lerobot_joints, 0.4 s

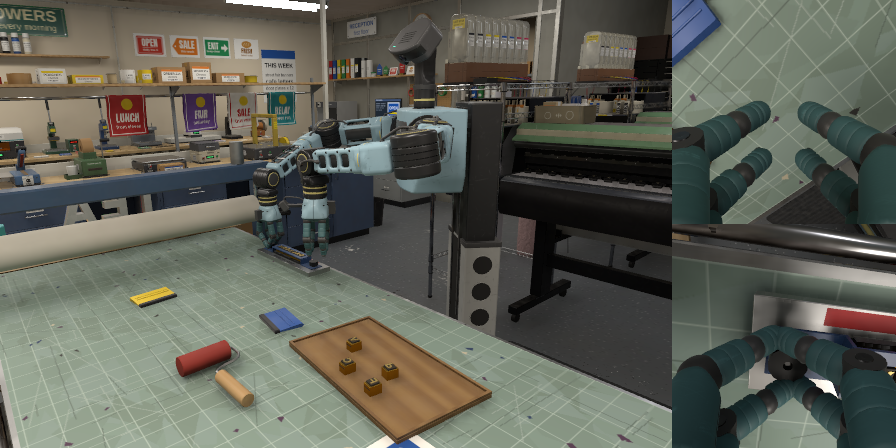R joints 88 20 -114 71 97 -67 -87, 541 -114 36, 0 -1 -100, -72 69 0, 0, tips 19 -7 130, 19 1 128, -19 8 130, -19 2 127. L joints 96 78 -103 129 86 -83 136, 368 279 138, 0 0 -100, -11 -99 0, 17, tips 18 16 131, 19 -17 131, -19 -16 131, -19 16 131. Torso joints 728. Base. Camera 318 1441 514, 0 -97 -26, -100 1 -3
{"right_j1.pos": 88.2, "right_j2.pos": 20.4, "right_j3.pos": -113.8, "right_j4.pos": 70.8, "right_j5.pos": 96.6, "right_j6.pos": -66.6, "right_j7.pos": -86.8, "right_grip.pos": 0, "right_thumb_x.pos": 18.8, "right_thumb_y.pos": -6.7, "right_thumb_z.pos": 130.4, "right_index_x.pos": 18.6, "right_index_y.pos": 1.0, "right_index_z.pos": 128.2, "right_middle_x.pos": -18.6, "right_middle_y.pos": 8.1, "right_middle_z.pos": 130.5, "right_ring_x.pos": -18.6, "right_ring_y.pos": 1.6, "right_ring_z.pos": 126.6, "left_j1.pos": 95.5, "left_j2.pos": 77.6, "left_j3.pos": -103.2, "left_j4.pos": 129.4, "left_j5.pos": 85.9, "left_j6.pos": -83.1, "left_j7.pos": 135.8, "left_grip.pos": 15, "left_thumb_x.pos": 18.4, "left_thumb_y.pos": 16.4, "left_thumb_z.pos": 131.2, "left_index_x.pos": 18.6, "left_index_y.pos": -16.5, "left_index_z.pos": 131.1, "left_middle_x.pos": -18.6, "left_middle_y.pos": -16.2, "left_middle_z.pos": 131.1, "left_ring_x.pos": -18.6, "left_ring_y.pos": 16.1, "left_ring_z.pos": 130.9, "t1.pos": 728.1, "forward.pos": 0.0, "left.pos": 0.0, "turn_left.pos": 0.0}

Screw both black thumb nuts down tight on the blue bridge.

{"right_j1.pos": 88.9, "right_j2.pos": 19.9, "right_j3.pos": -115.0, "right_j4.pos": 70.5, "right_j5.pos": 97.7, "right_j6.pos": -65.8, "right_j7.pos": -32.9, "right_grip.pos": 0, "right_thumb_x.pos": 18.8, "right_thumb_y.pos": 14.3, "right_thumb_z.pos": 118.0, "right_index_x.pos": 18.6, "right_index_y.pos": -21.4, "right_index_z.pos": 112.4, "right_middle_x.pos": -18.6, "right_middle_y.pos": -21.7, "right_middle_z.pos": 110.6, "right_ring_x.pos": -18.6, "right_ring_y.pos": 19.5, "right_ring_z.pos": 113.6, "left_j1.pos": 95.5, "left_j2.pos": 77.4, "left_j3.pos": -103.3, "left_j4.pos": 128.9, "left_j5.pos": 86.0, "left_j6.pos": -83.1, "left_j7.pos": 135.6, "left_grip.pos": 15, "left_thumb_x.pos": 18.5, "left_thumb_y.pos": 16.7, "left_thumb_z.pos": 130.9, "left_index_x.pos": 18.6, "left_index_y.pos": -16.7, "left_index_z.pos": 131.6, "left_middle_x.pos": -18.6, "left_middle_y.pos": -16.9, "left_middle_z.pos": 130.6, "left_ring_x.pos": -18.6, "left_ring_y.pos": 15.6, "left_ring_z.pos": 130.5, "t1.pos": 727.6, "forward.pos": -0.1, "left.pos": -0.1, "turn_left.pos": 0.0}
